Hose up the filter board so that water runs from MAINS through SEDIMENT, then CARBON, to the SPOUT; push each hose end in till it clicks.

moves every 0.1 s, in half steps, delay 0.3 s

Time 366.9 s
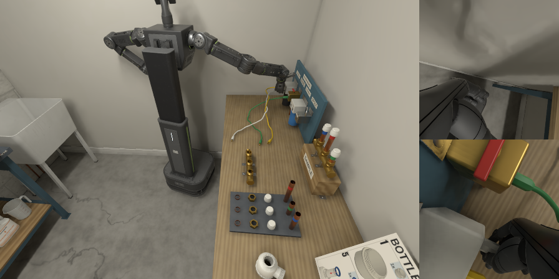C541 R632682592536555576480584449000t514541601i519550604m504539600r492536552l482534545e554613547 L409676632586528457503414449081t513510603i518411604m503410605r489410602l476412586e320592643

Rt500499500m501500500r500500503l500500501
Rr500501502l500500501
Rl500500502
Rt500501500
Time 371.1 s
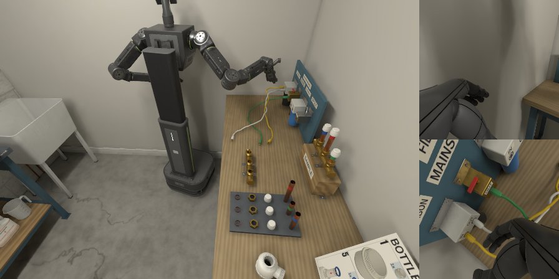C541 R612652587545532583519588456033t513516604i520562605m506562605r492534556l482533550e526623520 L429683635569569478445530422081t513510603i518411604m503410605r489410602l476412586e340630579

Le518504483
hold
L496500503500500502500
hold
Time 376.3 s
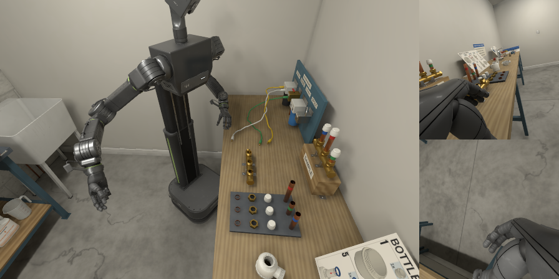C541 R393652343559532426452588499033t513516604i520562605m506562605r492534556l482533550e364623450 L509690494468581451459535585081t513510603i518411604m503410605r489410602l476412586e483632592

B501494480
B500495485
B500497491
hold
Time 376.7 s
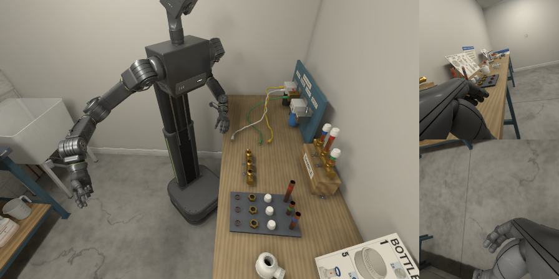C541 R376652346553532421452588504033t513516604i520562605m506562605r492534556l482533550e357623455 L505690487464581454467535588081t513510603i518411604m503410605r489410602l476412586e487632587

hold
hold
hold
hold
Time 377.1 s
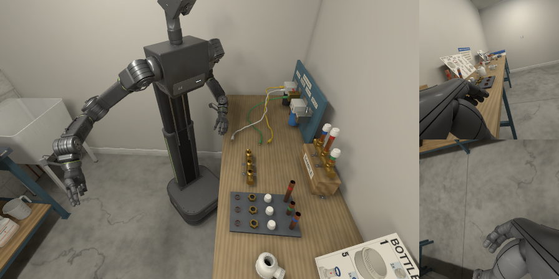C541 R372652347551532420452588505033t513516604i520562605m506562605r492534556l482533550e356623456 L504690485463581455469535589081t513510603i518411604m503410605r489410602l476412586e488632586

hold
hold
Li501500500r500509501l500502501
Lm501500500r500536496l502520506
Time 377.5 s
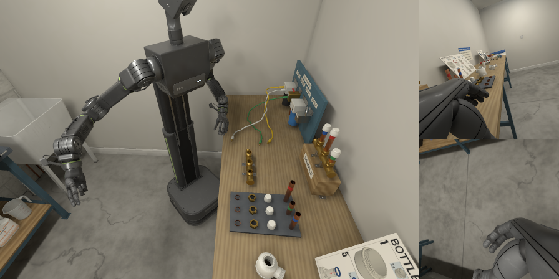C541 R372652347551532420452588505033t513516604i520562605m506562605r492534556l482533550e356623456 L504690485463581455469535588081t513510603i518411604m503410605r489410602l476412586e488632586

Li502500500m502500500r502554473l505545497
Lr502544457l506552473
Lr502521462l504533460
Lr501503480
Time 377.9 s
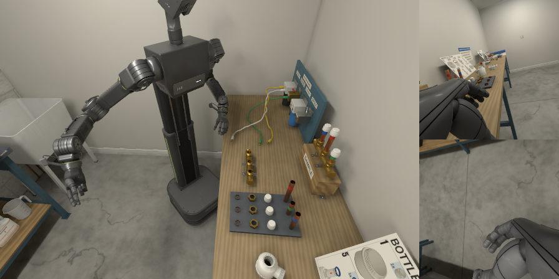C541 R372652347551532420452588505033t513516604i520562605m506562605r492534556l482533550e356623456 L504690485463581455469535588081t513510603i519411604m504410605r489434602l478424590e488632586

Ll500500488
Li500501500r500499496l500500496
L518500501502500500500t500494501i500509501m500506500l500500498
L543502502504500501500t500489501i500514501m500512500
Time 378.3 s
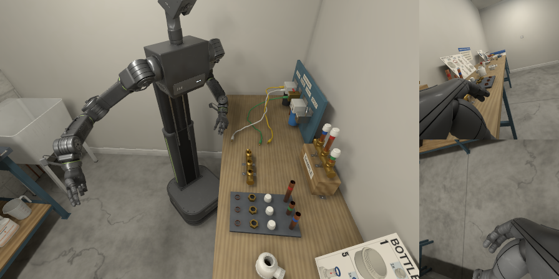C541 R372652347551532420452588505033t513516604i520562605m506562605r492534556l482533550e356623456 L504690485463581455469535588081t513511603i520411604m505410605r492467559l482468553e488632586

L577504503512502500500t500489501i500514501m500512500
L609506502520504499500t500488500i500512500m500512500
L632508501528502498500t500488500i500511500m500512500
L641510497530500498500t500488500i500510500m500512500e595534472
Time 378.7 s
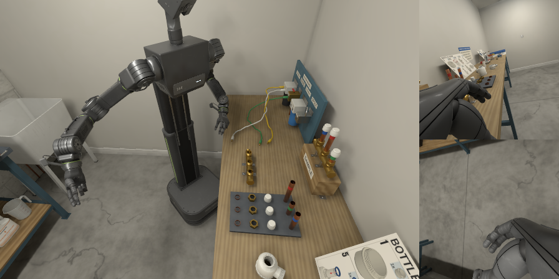C541 R372652347551532420452588505033t513516604i520562605m506562605r492534556l482533550e356623456 L508690485463582456469533589070t513503604i520422605m505419605r492466556l482468551e492633586

L644510492530496496500t500489500i500505500m500510500e592534464
L644512489527492494500t500496500i500504500m500505500e587534459
L641512483527486490500t500497500m500503500e578532454
L640512479523478489500t500496499i500504499m500503499r500500499l500500499
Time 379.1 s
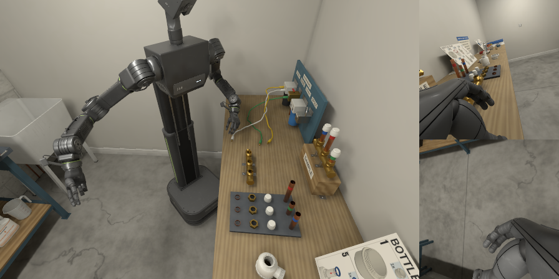C541 R372652347551532420452588505033t513516604i520562605m506562605r492534556l482533550e356623456 L528692486462587469470520593042t513489605i520436606m505433605r492466556l482468550e507638582

L640506477520472487500t501480495i499511497m500511497r500500498l500500498
L641500481518464487500t500496500i500502500m500502500r500500499l501500500
L638488489514458488500t500504501i500496501m500497501r500500501l500500501
L638480502512452486500r500500501l500500501
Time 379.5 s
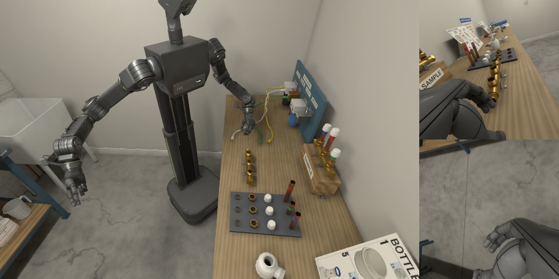C541 R372652347551532420452588505033t513516604i520562605m506562605r492534556l482533550e356623456 L551694484468593479464508593031t513483604i520440605m505439605r492466555l482467550e519643574

L631490509510446486500
L623514510510442486500
L594538506506450489500
L557554500505466491500
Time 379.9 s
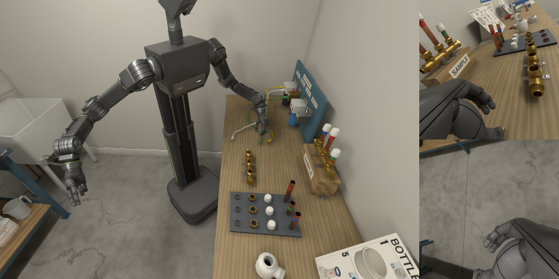C541 R372652347551532420452588505033t513516604i520562605m506562605r492534556l482533550e356623456 L574693482479596481444504582031t513482604i520439605m505438605r492466556l482467550e525647567

L524550496
hold
hold
hold
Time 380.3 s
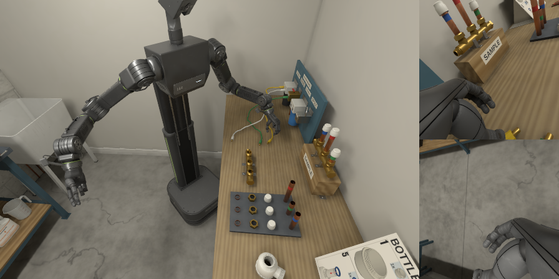C541 R372652347551532420452588505033t513516604i520562605m506562605r492534556l482533550e356623456 L589698483489597481425504566033t513483604i519438605m505438605r492466556l482468550e524651559

hold
hold
L500504502
L502518514498496502500
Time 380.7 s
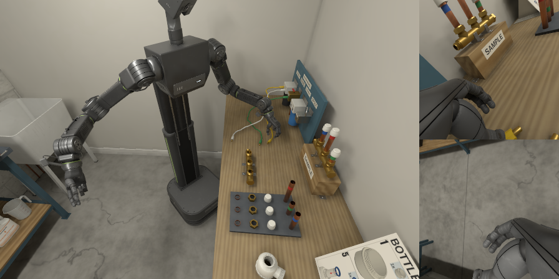C541 R372652347551532420452588505033t513516604i520562605m506562605r492534556l482533550e356623456 L589701483490598481424505565033t513484604i519438605m505438605r492466556l482468550e524652559

L503538522496494503500
L501562522495494505500
L498576512494496503500
L495568505
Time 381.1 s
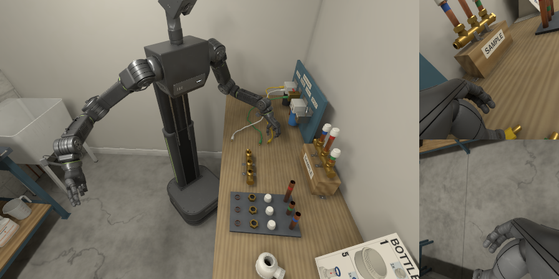C541 R372652347551532420452588505033t513516604i520562605m506562605r492534556l482533550e356623456 L589703484490598480423505564033t513484604i519438605m505438605r492466556l482468550e523652559

L496550499498498500500
L498528498
hold
hold
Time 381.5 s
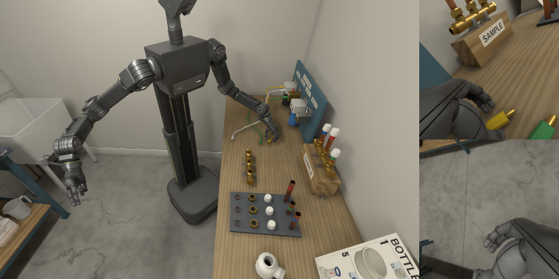C541 R372652347551532420452588505033t513516604i520562605m506562605r492534556l482533550e356623456 L589714485489597478422505562033t513484604i519438605m505438605r492466556l482468550e523653557

Lt500497500i500503500m500503500
Lt500493499i500504499m500503499
Lt501480495i499510498m500510497r500500498l501499498
Lt503468488i499515495m499515494
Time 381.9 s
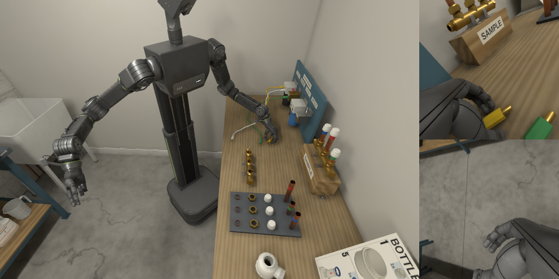C541 R372652347551532420452588505033t513516604i520562605m506562605r492534556l482533550e356623456 L588715485489597478422505562032t513483604i519438605m505438605r492466556l482468550e523653557

Lt503469487i499515496m499515495r500500497l501500498
Lt502481492m500510497l500500498
Lt501488496i499509498m500506499r500500498l500500498
Lt502479491i498513496m500510497r500500498l500500498
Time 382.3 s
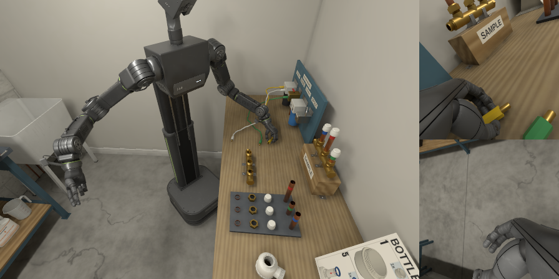C541 R372652347551532420452588505033t513516604i520562605m506562605r492534556l482533550e356623456 L589716485489597478422505562012t514470602i519445604m505446603r492466554l483467548e523653556

Lt503476489i498514495m499511496r500500498l500500498
L500504500500500502500t503473487i498516494m499515495r500500498
Li498517494r500500498l500499498e495504495
Lr500500498
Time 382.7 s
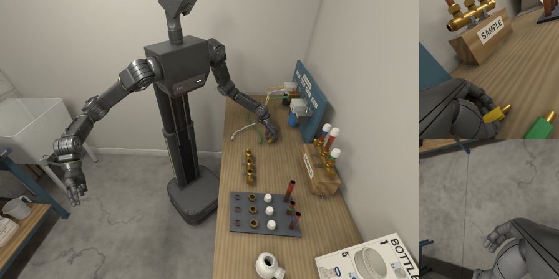C541 R372652347551532420452588505033t513516604i520562605m506562605r492534556l482533550e356623456 L589715485489597477422506562012t513471602i519446604m505446603r492466551l482467546e522653556

L498504502t503472486r500499498l500499498
hold
hold
L499484504501498504500
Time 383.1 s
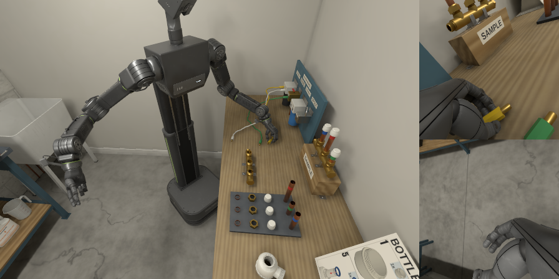C541 R372652347551532420452588505033t513516604i520562605m506562605r492534556l482533550e356623456 L589715485489597477421505562012t513471603i519447605m505447604r492466548l482466543e522654556

L499464506499494506500r500499499l500499500
L500444510498482516500
L498434516498468527500t502479491i499513496m500511495
L497432523497458533500i499512496r499499499
L496436527497454537500t503476489i499514495m500512494
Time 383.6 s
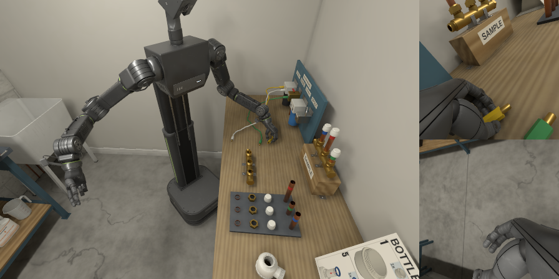C541 R372652347551532420452588505033t513516604i520562605m506562605r492534556l482533550e356623456 L588712485487596477420504560012t513471603i519447605m505447605r492465547l482465543e521653557

L497440531499454536500t503473486i498515494m499514493
L497444535499452536500t504471486i498516494
L499446536499452535500m499515493
L500448538499450533500e504492516
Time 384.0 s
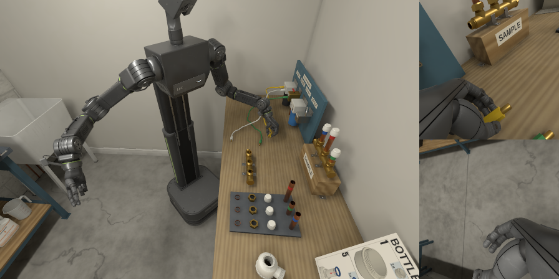C541 R372652347551532420452588505033t513516604i520562605m506562605r492534556l482533550e356623456 L587702488476593471410489541012t513471603i520447605m506446605r491464547l481465543e518654556

L504450538500450530500e521480533
L506450538500450530500e533470548
L509452535499448531500e540466549
L513452532498448529500t506471485i496514494e543464546
